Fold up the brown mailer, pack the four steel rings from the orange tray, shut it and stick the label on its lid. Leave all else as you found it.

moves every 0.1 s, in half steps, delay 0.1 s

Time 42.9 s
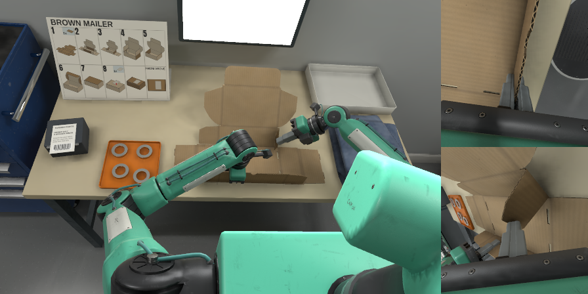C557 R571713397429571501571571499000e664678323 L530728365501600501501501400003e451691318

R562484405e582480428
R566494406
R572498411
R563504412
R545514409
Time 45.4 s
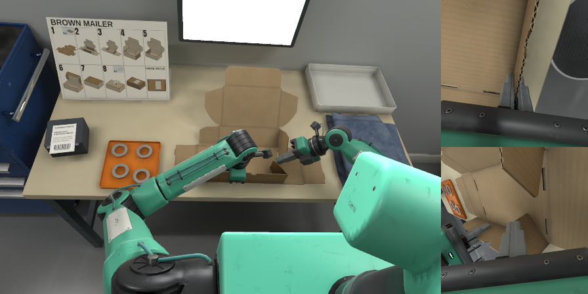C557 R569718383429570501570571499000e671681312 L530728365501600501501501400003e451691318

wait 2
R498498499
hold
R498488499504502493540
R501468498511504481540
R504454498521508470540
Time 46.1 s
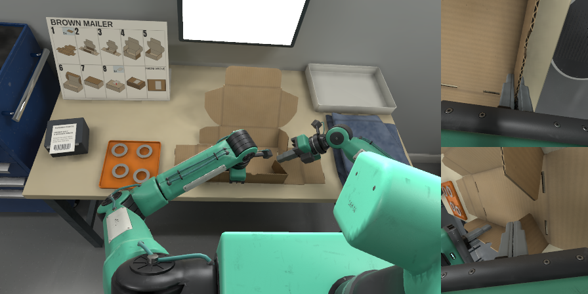C557 R569716383432573503573568500021e672678314 L530728365501600501501501400003e451691318

R507452498529512461526
R511462496531512455500
R514474493531512455500
R517488493531514455500
R519492493534514455500
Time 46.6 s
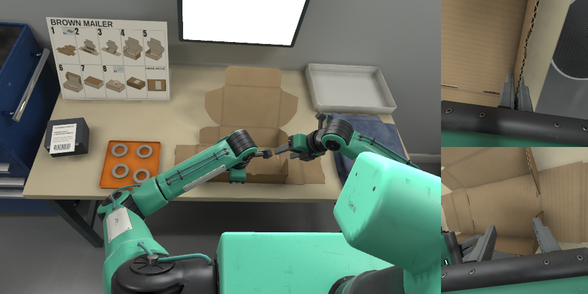C557 R572707382460588526591540505058e673673319 L530728365501600502500502400003e451691318

R517506502532512457500
R510534516528512458500
R502558528522510466500e456520523
R498568533514506481500e465520512
R499568528507502492500e476520500
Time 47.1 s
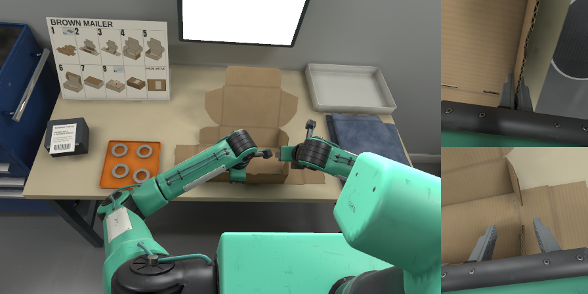C557 R575713385497585552600504500058e664675325 L530728365501600502500502400003e451691318

R500564521e484518494
R499552513
R500540506
R500524500
R498508499501500498500
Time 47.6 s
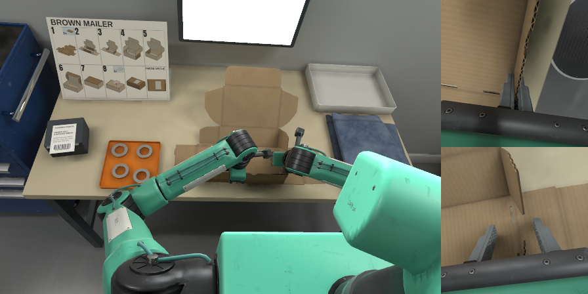C557 R575729391500584554600500499058e661680324 L530728365501600502500502400003e451691318

R500504497
R498504496500500500500
hold
hold
R498506499 L498500499497500500527
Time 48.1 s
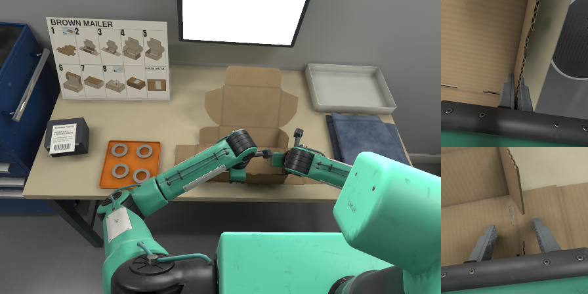C557 R575730391501584554600500499058e660680324 L530728365501600501501501400003e451691318

R500510500 L498494499
R500512500 L498466499e492474527
R500514500 L501434498e481446550
L500416500e477430560
L501420498e481430555
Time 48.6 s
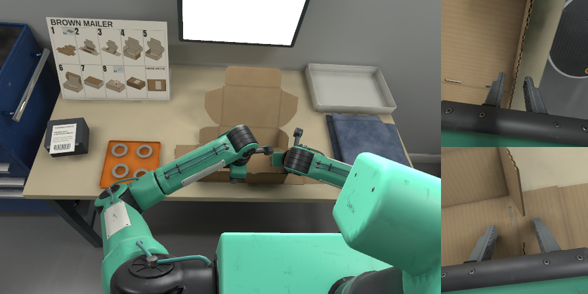C557 R575730391500585553600500499058e660680324 L530719364500600500501500400030e448682326

L498448499500500500500e488454535
hold
hold
R500510497 L501498498
L498496499498498499470
L482490505499488492500e471486493
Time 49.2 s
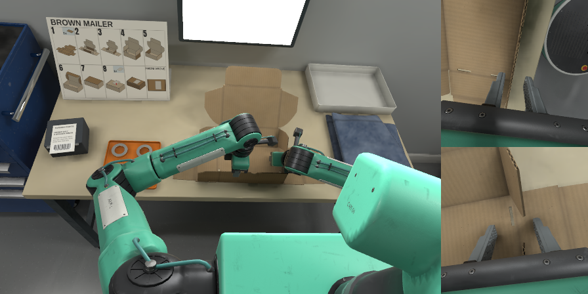C557 R575730391500585553600500499058e660680324 L530710364500600500501500400030e446676330

L461482511497478482500e441472486
L443472517494468473500e423476467
L435468523492460469500
L434470530492458469500
L439474534489456470500
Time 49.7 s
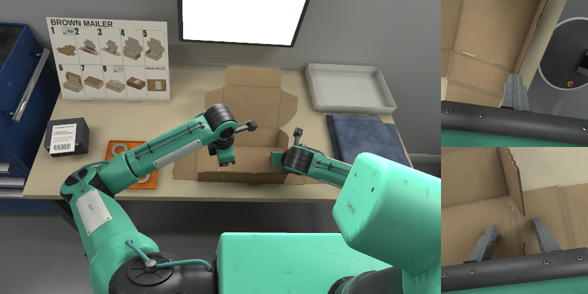C557 R575730391500585553600500499058e660680324 L518704369520598499526493404000e428672321

L443478538488456471500
L448484542487456473500e472512457
L453490544484458473500e486518464
L458496545483456474500
L462498549483456477500
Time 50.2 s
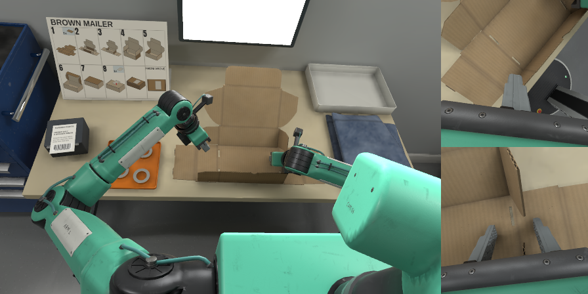C557 R575730391500585553600500499058e660680324 L505700379543590500555474420000e421674311

L464498551482454479500
L465498555482454479500
L470498559482454479500
L475500566482454479500
L478500571482454479500
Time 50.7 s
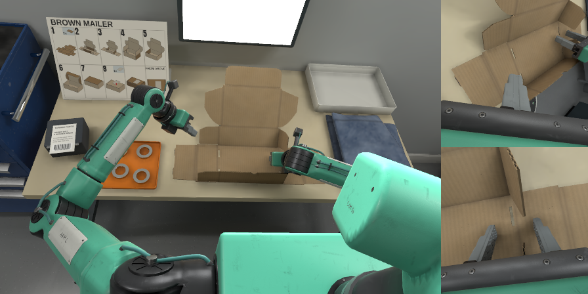C557 R575730391500585553600500499058e660680324 L495700393559580507573449455000e421676308

L487500582483456477500
L494502593484460476500
L504514599483468477500
L508522603483474477500
L511528603482478479500
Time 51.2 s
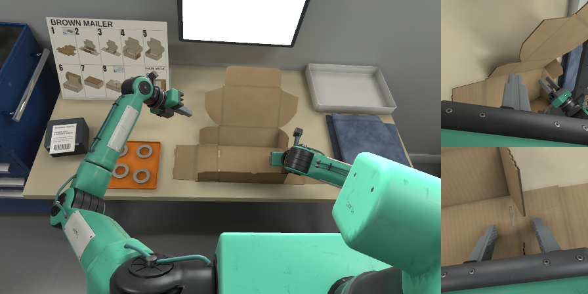C557 R575730391500585553600500499058e660680324 L492702416571568519570429493000e431679316

L515530598483482480500
L531526583488488484500
L548522563491490489500
L568512535495494496500
L580500509498498499500
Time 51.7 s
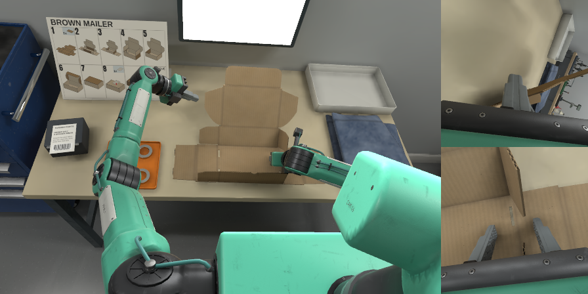C557 R575730391500585553600500499058e660680324 L498709439579558520556418513000e451673335

L574480482500502500500
L554466465502504501500
L533454450502508501500e473514479
L519448439500512500500e462508477
L507448434500514500500
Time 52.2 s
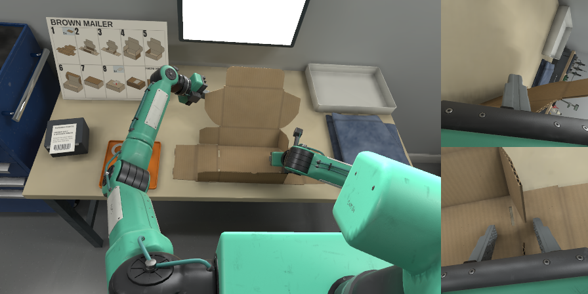C557 R575730391500585553600500499058e660680324 L514703433580558517557419512000e450677332

L502454430500514500500
L501460426500516497500
L499468422500518497500
L498476426500518500500
L498484435500516500500
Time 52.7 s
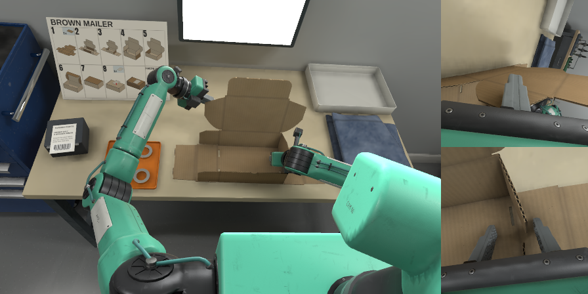C557 R575730391500585553600500499058e660680324 L515693416581558508557418505000e443680325

L499490443500514500500
L500494455498510499500
L501496472498506499500
hold
hold
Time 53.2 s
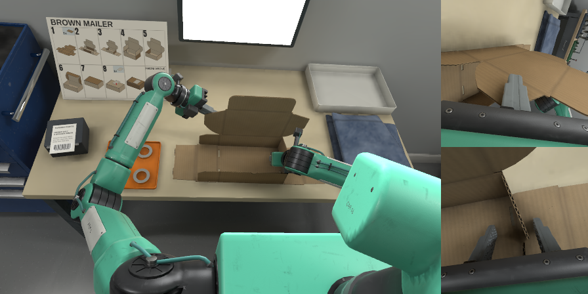C557 R575730391500585553600500499058e660680324 L515691403582557500557418499000e438682319

hold
R500510497504500498460
R500510497504500498460
R500510497504500501460
R500510497504500501467
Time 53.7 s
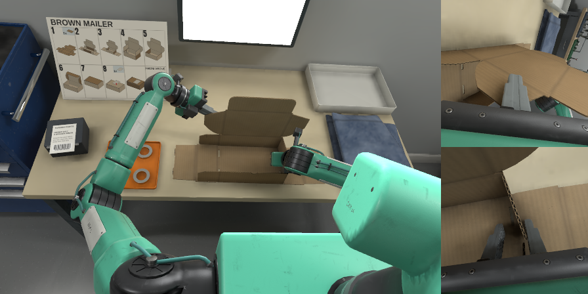C557 R575730391501585553600500499022e660680324 L515691403582557499557418499000e438682319

hold
hold
hold
hold
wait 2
L488502505
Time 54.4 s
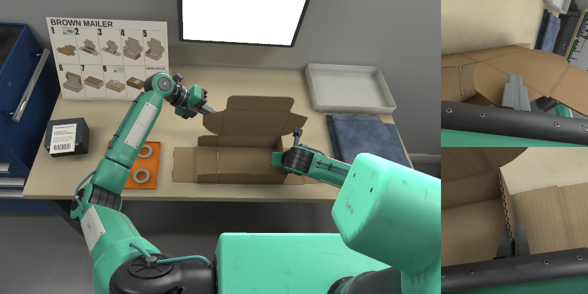C557 R574730391499585553600501500003e660680324 L514691403582557499557418499000e438682319

L464506517500500503500
L444516528
L430530537500500506500
L437552538501500508500
L461572532501500511500
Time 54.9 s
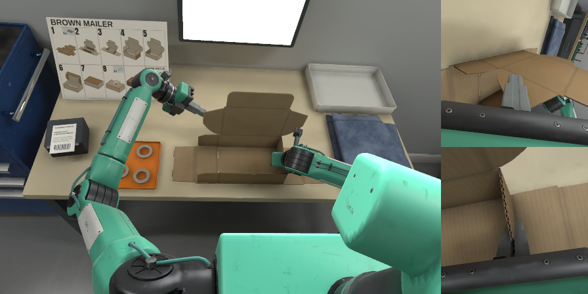C557 R574730391499585553600501500003e660680324 L500698411580560499560420499000e436679322

L489592522499500513500
L509598514501500514500
L522590493501498514500
L530572463501498514500
L527546433501500511500e477526453
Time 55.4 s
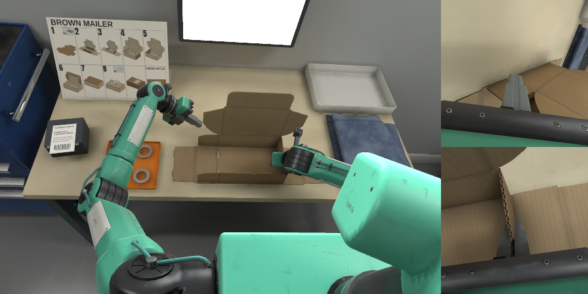C557 R574730391499585553600501500003e660680324 L501719413573568499568427500000e441681323

L518524412
L525508413
L553502424
L580500451
L596500481
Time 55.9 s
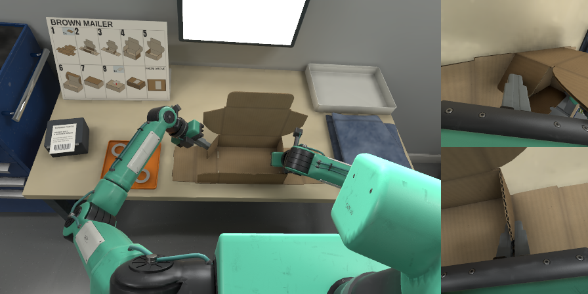C557 R574730391499585553600501500003e660680324 L511724393570571500571430499000e435688309

L588498508
L570498526
L550498528
L527498518
hold
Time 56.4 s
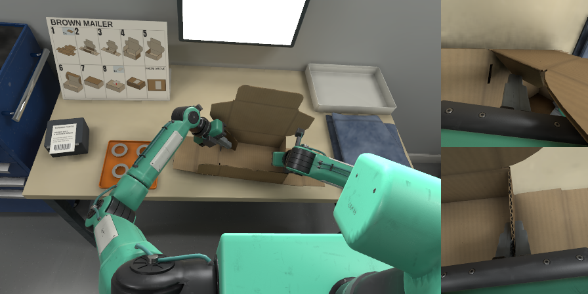C557 R575730391500584553600502498004e661680323 L528724397571570500570429500000e445691314

hold
L496496486
L480494462
L459484443
L438468438
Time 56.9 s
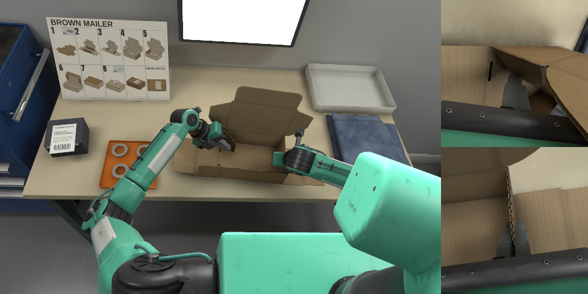C557 R575730391499585553600502499003e661680323 L526724392571571499571429500000e444692312

L424458444
L419454450
L418462447
L418478436
L432496422
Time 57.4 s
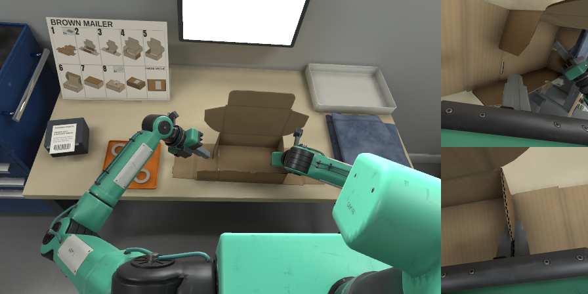C557 R575730391500585553600500499003e660680324 L506714377570571500571430499000e425687298

L456506414
L490526423
L525552447
L536556495
L525534554
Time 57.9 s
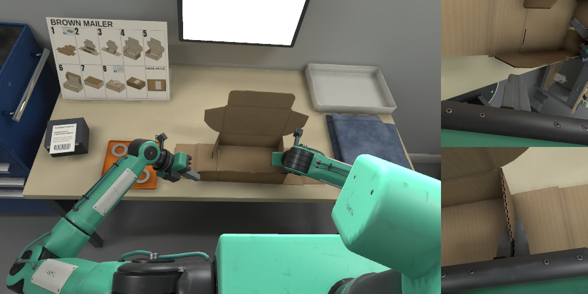C557 R575730391500585553600500499003e660680324 L503722361571571499571429499000e417687281

L527512585
L551502582
L579498556
L597496523
L593498491
